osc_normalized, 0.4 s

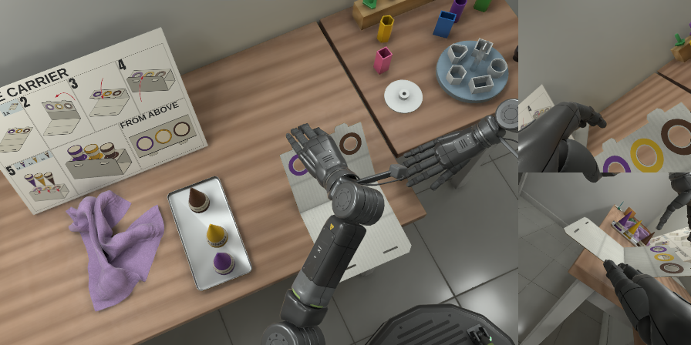R 486 -104 813, 2 24 -97, 7 97 24, 30, tips 56 104 74, 27 144 96, 5 153 102, -18 145 98, -40 120 88. L 591 163 978, 36 1 -93, -93 -2 -36, 88, tips 15 1 124, 21 -94 125, 4 -109 125, -14 -115 119, -31 -110 98. Base. Camera 191 401 2067, 36 -9 -93, -41 -91 -7

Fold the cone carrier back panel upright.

[-0.078, 0.246, -0.041, 0.000, -0.001, -0.041, 0.39, 0.000, 0.000, 0.000, 0.000, 0.000, 0.000, 0.000, 0.000, 0.000, 0.000, 0.000, 0.000, 0.000, 0.000, 0.000, 0.087, 0.002, -0.128, 0.003, 0.071, -0.028, -0.84, 0.000, 0.000, 0.000, 0.000, 0.000, 0.000, 0.000, 0.000, 0.000, 0.000, 0.000, 0.000, 0.000, 0.000, 0.000, 0.000, 0.000, 0.000]
